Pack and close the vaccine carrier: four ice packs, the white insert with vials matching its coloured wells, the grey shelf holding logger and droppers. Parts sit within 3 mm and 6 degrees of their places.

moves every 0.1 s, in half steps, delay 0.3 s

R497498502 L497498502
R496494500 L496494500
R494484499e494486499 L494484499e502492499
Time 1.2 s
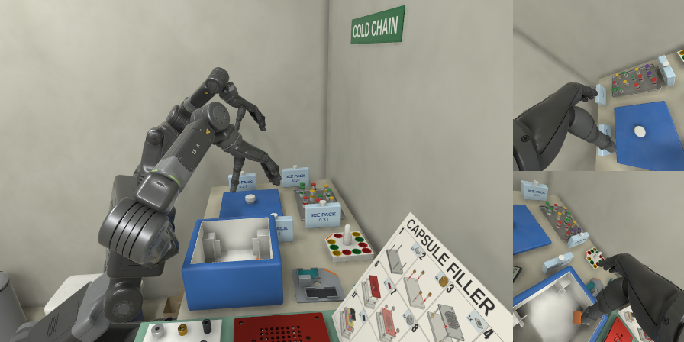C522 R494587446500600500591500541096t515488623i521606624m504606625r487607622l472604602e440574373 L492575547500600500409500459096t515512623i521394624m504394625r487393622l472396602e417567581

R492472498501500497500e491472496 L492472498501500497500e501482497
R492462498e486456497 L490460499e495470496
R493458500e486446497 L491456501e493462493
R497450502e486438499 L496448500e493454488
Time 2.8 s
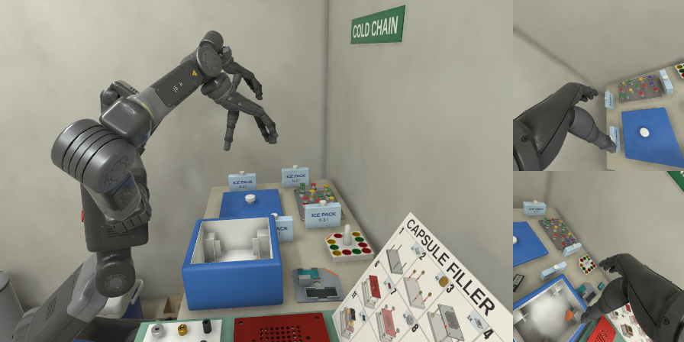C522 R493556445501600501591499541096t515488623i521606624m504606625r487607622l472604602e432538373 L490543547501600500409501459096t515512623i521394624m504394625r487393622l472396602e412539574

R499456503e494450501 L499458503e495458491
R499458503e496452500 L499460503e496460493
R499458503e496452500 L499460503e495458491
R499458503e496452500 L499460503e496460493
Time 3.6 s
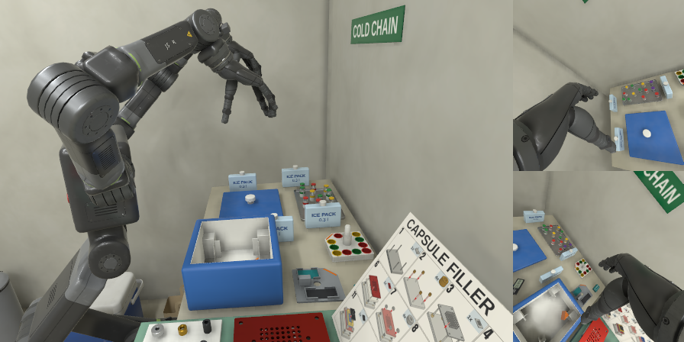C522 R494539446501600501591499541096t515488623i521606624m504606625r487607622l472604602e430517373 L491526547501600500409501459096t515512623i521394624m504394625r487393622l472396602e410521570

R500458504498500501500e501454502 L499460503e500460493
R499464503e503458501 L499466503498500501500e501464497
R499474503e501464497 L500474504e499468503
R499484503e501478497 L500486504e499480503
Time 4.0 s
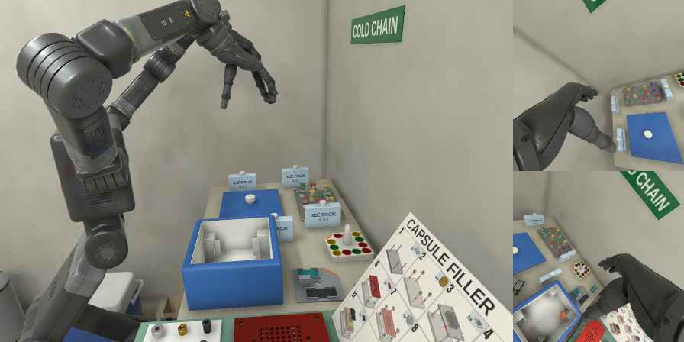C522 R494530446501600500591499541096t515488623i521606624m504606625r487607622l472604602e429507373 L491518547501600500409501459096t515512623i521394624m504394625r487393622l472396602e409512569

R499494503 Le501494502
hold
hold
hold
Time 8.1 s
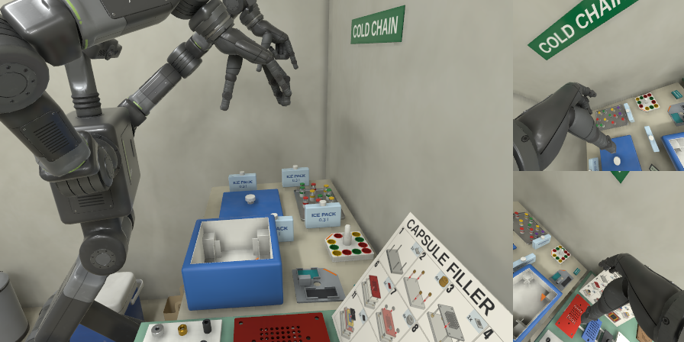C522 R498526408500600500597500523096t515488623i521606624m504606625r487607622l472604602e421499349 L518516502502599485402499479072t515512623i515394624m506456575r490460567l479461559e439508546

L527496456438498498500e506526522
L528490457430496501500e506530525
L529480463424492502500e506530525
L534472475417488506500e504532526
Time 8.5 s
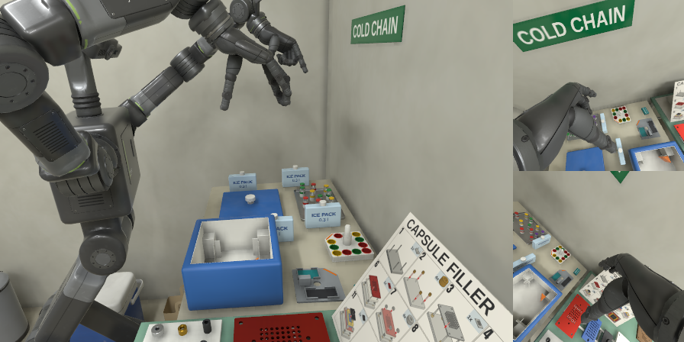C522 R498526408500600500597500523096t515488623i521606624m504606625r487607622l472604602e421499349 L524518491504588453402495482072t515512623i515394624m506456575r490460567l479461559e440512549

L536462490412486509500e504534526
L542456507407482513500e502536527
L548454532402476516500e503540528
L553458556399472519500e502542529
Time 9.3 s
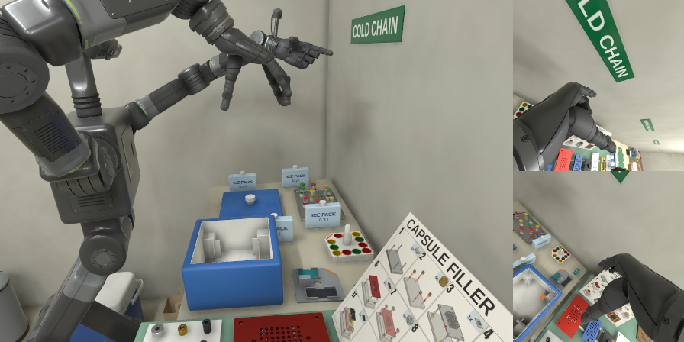C522 R499526408500600500597500523096t515488623i521606624m504606625r487607622l472604602e421499349 L542502486520487403409461487072t515512623i515394624m506456575r490460567l479461559e442526559

L555552670397454528500
L544578682397450528500
L529596693388448528500
L514608698372448525500
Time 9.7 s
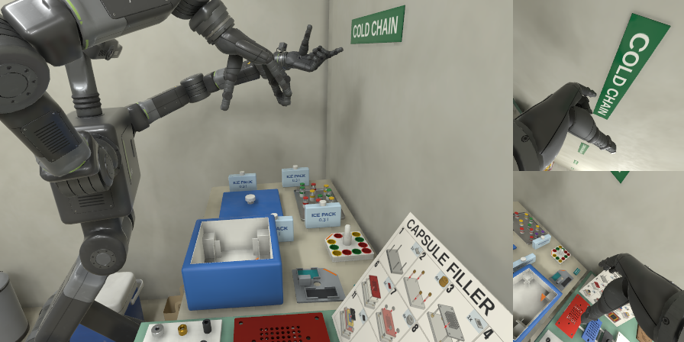C522 R499526408500600500597500523096t515488623i521606624m504606625r487607622l472604602e421500349 L557500514549433444420440502072t515512623i515394624m506456575r490460567l479461559e441535565

L498616691362448519500
L485620667362450512500e500536504
L473620632371452504500e501524502
L465618599381452500500e504520500
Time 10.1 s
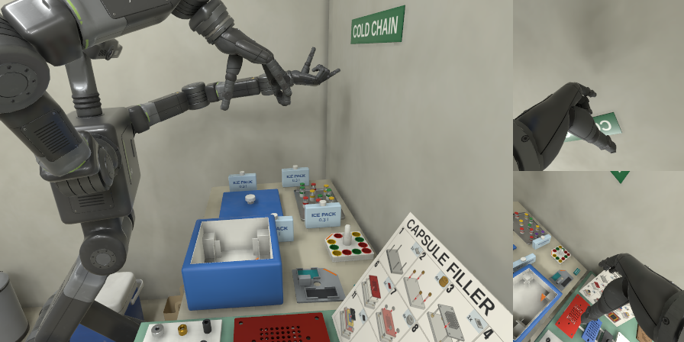C522 R499526408500600500597500523096t515488623i521606624m504606625r487607622l472604602e421499349 L565519557569433527428437528072t515512623i515394624m506456575r490460567l479461559e440543569

L460624576388452501500e506524499
L457614552397452500500e503524498
L455606534407454501500e502522499
L457596517421458501500e503516501
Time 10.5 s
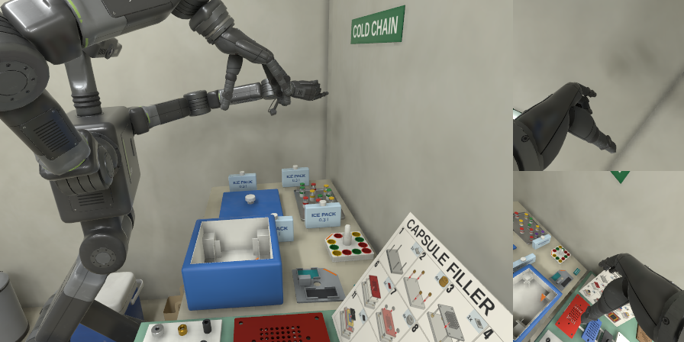C522 R499526408500600500597500523096t515488623i521606624m504606625r487607622l472604602e421499349 L560548589550496587416471547072t515512623i515394624m506456575r490460567l479461559e440550570

L460584508431460502500
L465568500441464503500
L469554495451470504500
L474542492462476502500
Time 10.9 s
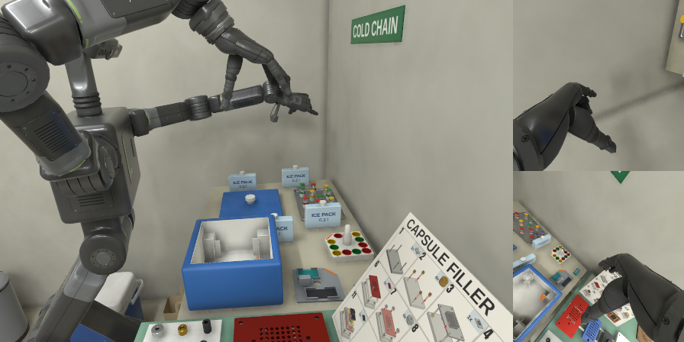C522 R499526408500600500597500523096t515488623i521606624m504606625r487607622l472604602e421499349 L550574597521556580404497527072t515512623i515394624m506456575r490460567l479461559e440554570

L480528494473482502500
L486518497482488502500
L493506497491494501500
hold
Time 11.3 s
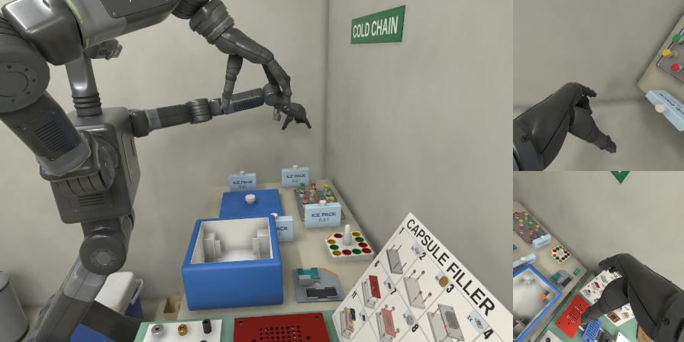C522 R499526408500600500597500523096t515488623i521606624m504606625r487607622l472604602e421499349 L543588596503582557400501505072t515512623i515394624m506456575r490460567l479461559e440558570

hold
hold
hold
hold
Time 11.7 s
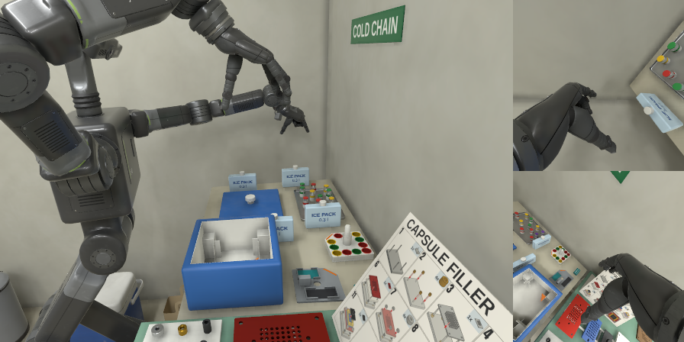C522 R499526408500600500597500523096t515488623i521606624m504606625r487607622l472604602e421499349 L541591595499587550400500499072t515512623i515394624m506456575r490460567l479461559e441559570

L496494500
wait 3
L499526498t500497501i500502501e497506502
L499558498t500492502i500508502
L497588499t500489501i500512501
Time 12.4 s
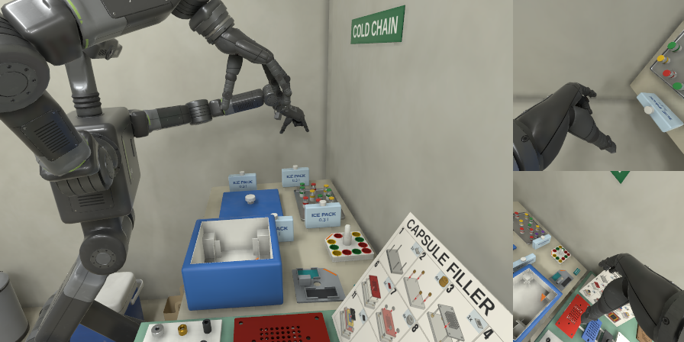C522 R499526408500600500597500523096t515488623i521606624m504606625r487607622l472604602e421499349 L541590595499586550400500499072t515512623i515394624m506456575r490460567l479461559e440558570

L497604499t500488500i500511500
L498606501t500490500i500507499
L497598499t500489500i500508500
L497578499t500487500i500512500
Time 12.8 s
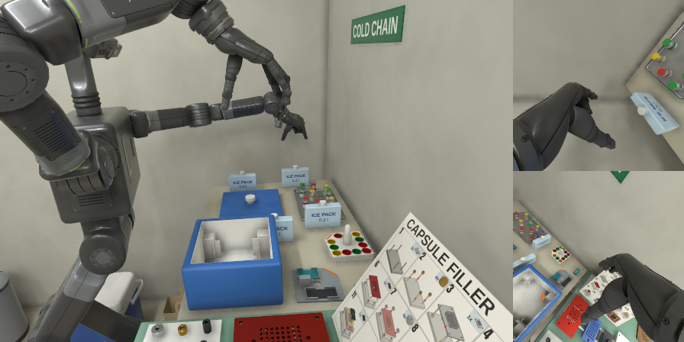C522 R498526408500600500597500523096t515488623i521606624m504606625r487607622l472604602e421499349 L541601595499586550400500499060t515505625i515403626m506456575r490460567l479461559e440563570

L497556499t500489500i500511500
L498526501t500490500i500510500
Lt500492500i500505500
Lt500498500i500505500
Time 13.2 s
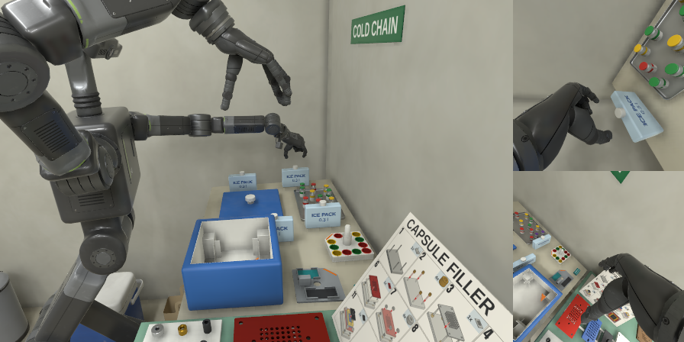C522 R499526408500600500597500523096t515488623i521606624m504606625r487607622l472604602e421499349 L541622595499587550400500499040t515491625i515416626m506456575r490460567l479461559e440572568

Lt500498500i500504500
Lt500498499i500505499r500500499
L499504498t500499500i500501500
L500516496t500495499i500505499m500500499
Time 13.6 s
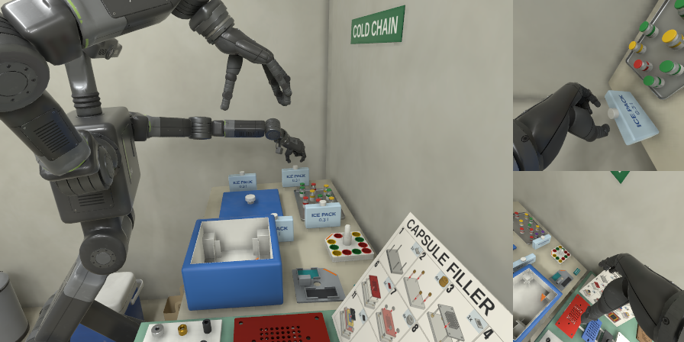C522 R499526408500600500597500523096t515488623i521606624m504606625r487607622l472604602e421499349 L541626595499586550400500499025t515480625i516425626m506456574r490460567l479461559e440574567

L499526494t500491498i500509498m500500497r500500497l500500498
L498530497t499496500i499504500m500500501r500499500l500500501
L497524499t499498501i499502501m500500501l500500501
L498510501499500498500t500500501i500501501
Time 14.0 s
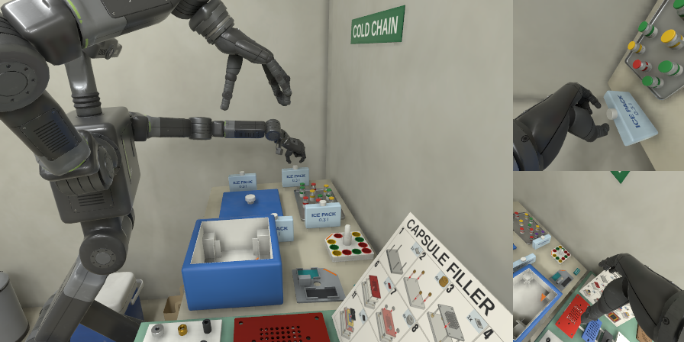C522 R498526408500600500597500523096t515488623i521606624m504606625r487607622l472604602e421499349 L541627594499586550400500499021t515479624i516429625m506456574r490460566l479461559e440575567

Lt500497500i500504500
Lt500495500i500505500
Lt501500500i500504500
Lt500498499i500502499
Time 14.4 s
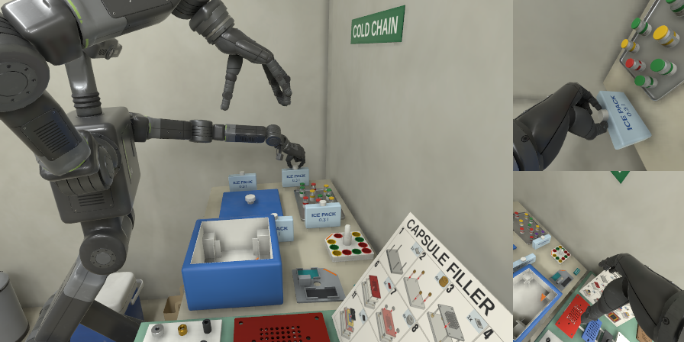C522 R499526408500600500597500523096t515488623i521606624m504606625r487607622l472604602e421499349 L541632594500587550400500499014t515474624i515434625m506457574r490459566l479461560e441577565

Lt501493498i501507498m500500499r500500499l500500499
Lt501487497i502512496m500500497r500500497l500500497
Lt501485497i502513496l501500497
L499494498t501485496i502513496m500500497r500500497
L499474498m500500497r500500497l501499498e499482510
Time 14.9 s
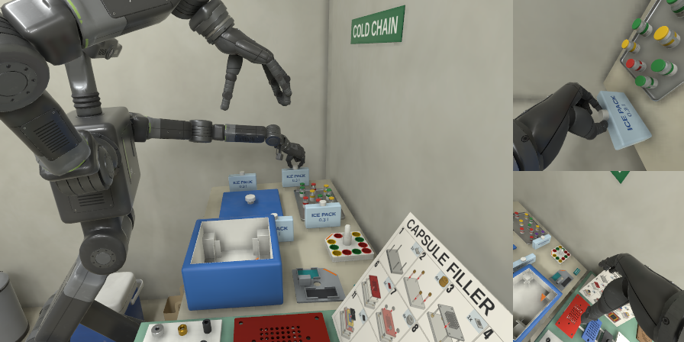C522 R499526408500600500597500523096t515488623i521606624m504606625r487607622l472604602e421499349 L541632594500587550400500499011t515472624i515437625m506456574r490459566l479461560e440577566

L496452493500502500500m500500497l500500498
L489434471500510500500m500500497r500500497l500500498
L481432442500518500500t500487496i502514495m500500497r500500497l500500498
L473436418500524500500
